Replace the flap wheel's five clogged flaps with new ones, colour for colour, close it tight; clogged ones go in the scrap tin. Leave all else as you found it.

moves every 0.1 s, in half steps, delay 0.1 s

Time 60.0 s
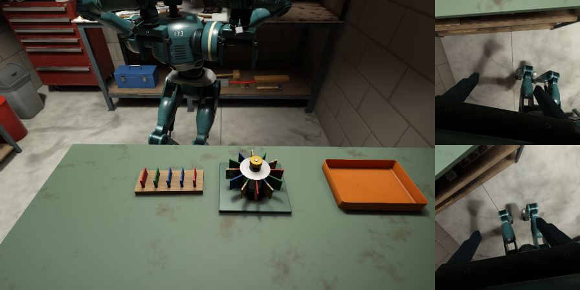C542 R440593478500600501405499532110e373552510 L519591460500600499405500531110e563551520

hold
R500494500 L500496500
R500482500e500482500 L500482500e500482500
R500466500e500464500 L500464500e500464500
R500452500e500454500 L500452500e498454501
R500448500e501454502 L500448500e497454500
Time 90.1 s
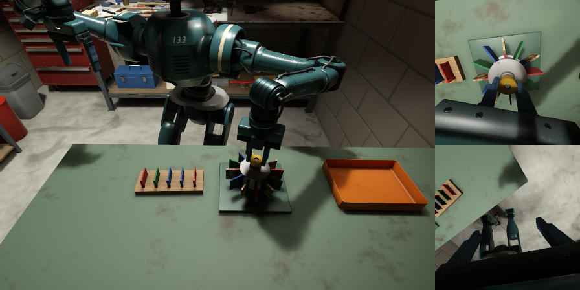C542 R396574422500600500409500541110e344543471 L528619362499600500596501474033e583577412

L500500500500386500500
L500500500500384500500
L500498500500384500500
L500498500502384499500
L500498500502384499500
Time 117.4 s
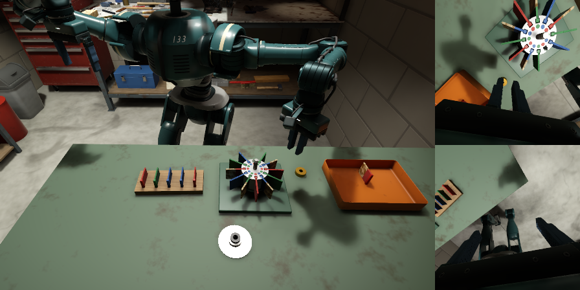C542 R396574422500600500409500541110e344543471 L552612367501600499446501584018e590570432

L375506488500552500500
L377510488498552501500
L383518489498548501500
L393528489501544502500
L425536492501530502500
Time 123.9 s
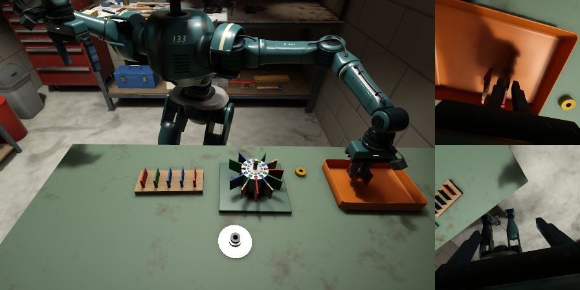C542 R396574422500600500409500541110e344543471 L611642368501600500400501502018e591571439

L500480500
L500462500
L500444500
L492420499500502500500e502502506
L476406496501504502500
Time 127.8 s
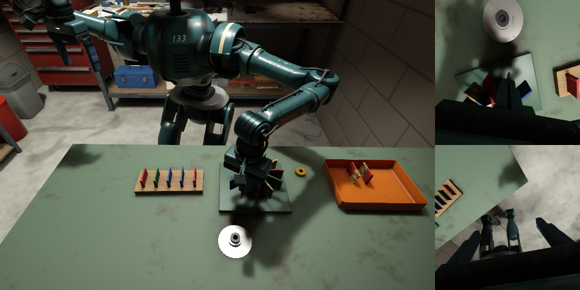C542 R396574422500600500409500541110e344542471 L519632348499600500414499552003e574581400

L500472500
L500450500
L500430500
L504420499e497480492
L523422500500496500500
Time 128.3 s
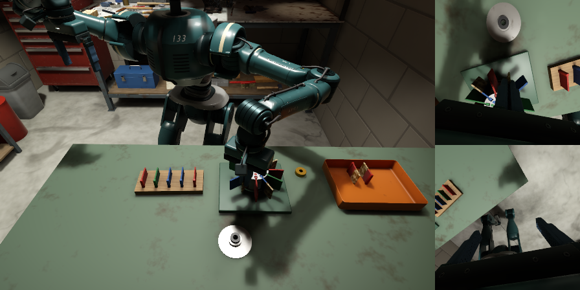C542 R396574422500600500409500541110e344542471 L519622348499600500414499552003e573579399

L546434500499492498500
L577454501500488500500
L601472500502484499500
L618486500502480499500
L625496502500478500500
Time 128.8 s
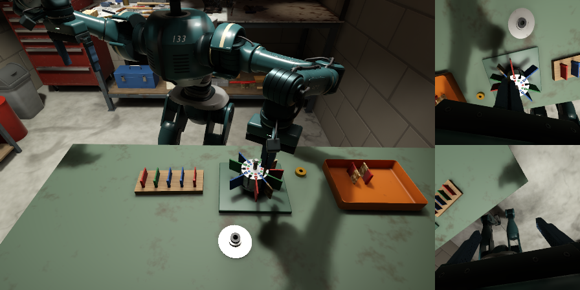C542 R396574422500600500409500541110e344543471 L535607348499600500410499544003e578575405

L628500502500478500500
L630500501499480498500
L630502501500480497500
L628502499500478497500
L627508501499478498500
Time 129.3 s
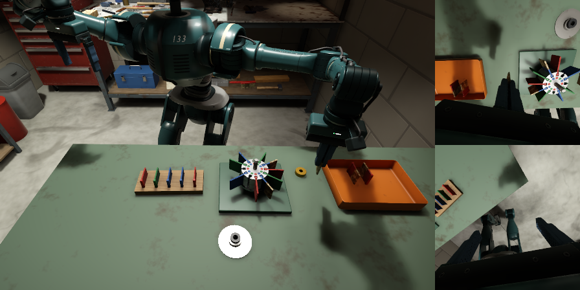C542 R396574422500600500409500541110e344543471 L569606349499600500403499526003e586573419

L624516500499480498500
L617530501502480499500
L607546501502482499500
L587570498499486498500
L566582500499490498500
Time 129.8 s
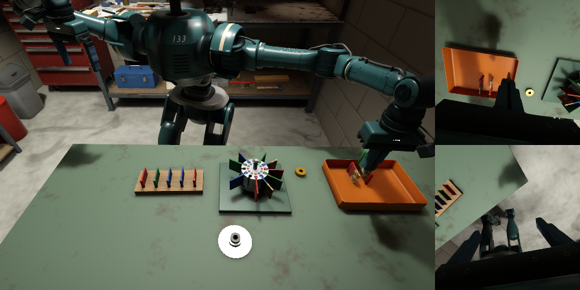C542 R396574422500600500409500541110e344543471 L601613350499600501400499507003e587572422

L537574499499494498500
L514554499
L503530500
hold
hold
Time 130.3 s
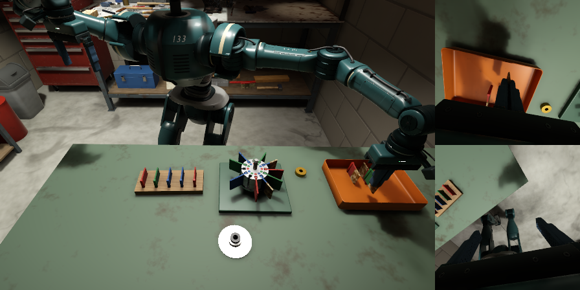C542 R396574422500600500409500541110e344543471 L610629350500600500400500502003e587572421

hold
L497512500e503508500
L498528501
L498544501
L498552501
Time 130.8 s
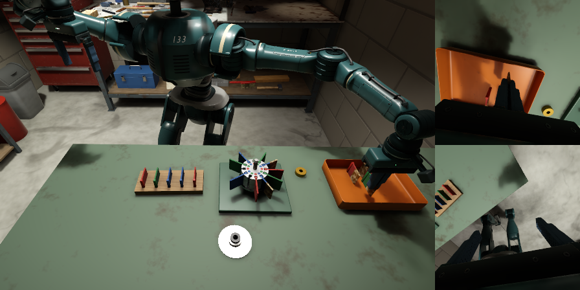C542 R396574422500600500409500541110e344543471 L610633350500600500400500502003e587573422

L498546501
L500534500500498500515
L500518500
hold
L500500500
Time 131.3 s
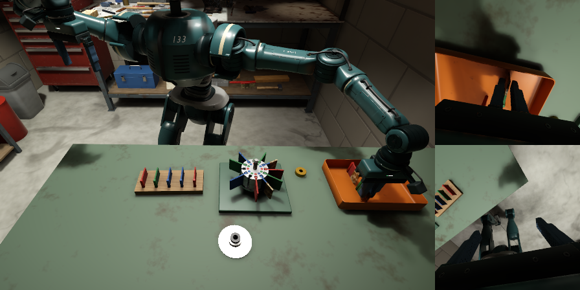C542 R396574422500600500409500541110e344543471 L610642350500600500400500501017e587574421

L500500500
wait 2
L500492500
L500480500
L500460500
L497442500
L479424499500496500500
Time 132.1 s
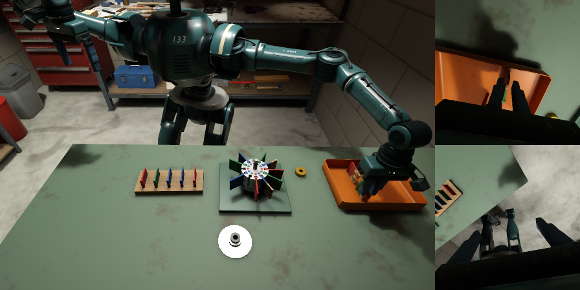C542 R396574422500600500409500541110e344543471 L610637350500600500400500502018e587574421

L456418499500492500500
L425434497500484500500
L398458498500478500500
L382482498501476502500
L376494497501476502500
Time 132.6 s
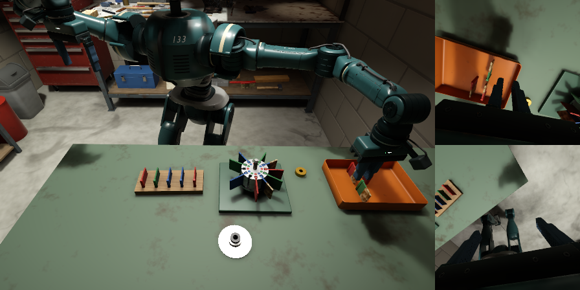C542 R396574422500600500409499541110e344543471 L595620350500600499400500491018e588572424

L374500497501476502500
L374502497501474502500
L376504497501474502500
L379504497500474500500
L382504498500476500500
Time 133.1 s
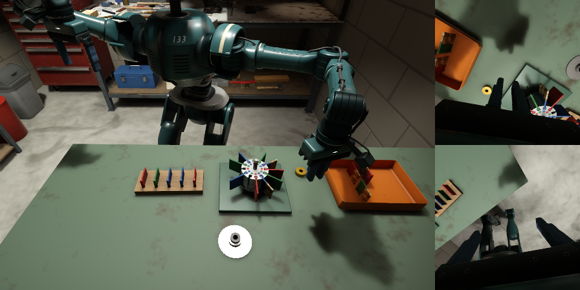C542 R396574422500600500409499541110e344543471 L562619348500600500405500468018e586573419

L392504497500478503500
L418508498500482503500
L446510499500488500500e488502474
L474506500
hold
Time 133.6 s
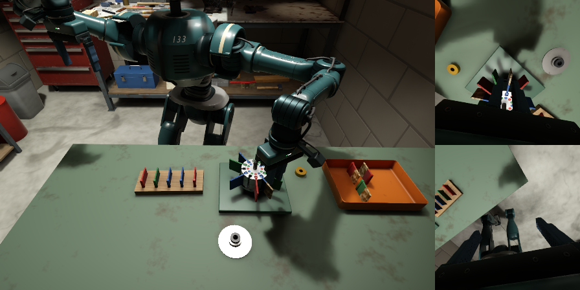C542 R396574422500600500409499541110e344543471 L537621347500600500412500452018e580576408

L500502500
hold
L500504500
L500520500
L500538500
